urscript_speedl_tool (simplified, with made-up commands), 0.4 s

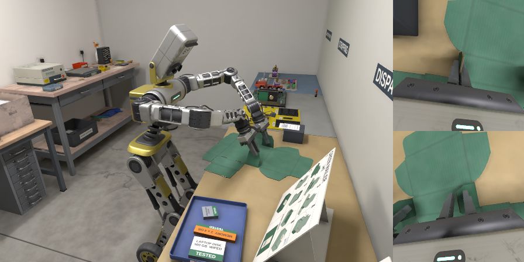R 286 656 1164, 46 87 -15, -54 15 -83, 22. L 388 682 1330, 39 88 -25, -54 0 -84, 2. Base. Camera 1538, -1 42 91, 100 2 0

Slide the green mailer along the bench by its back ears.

right: speedl(in_tool([-0.034, 0.094, 0.038, -0.29, 0.02, -0.16]), a=5)
right: rq_move(204)
left: speedl(in_tool([0.000, 0.000, 0.000, 0.00, 0.00, 0.00]), a=5)
left: rq_move(254)
set_base([0.000, 0.000, 0.000])
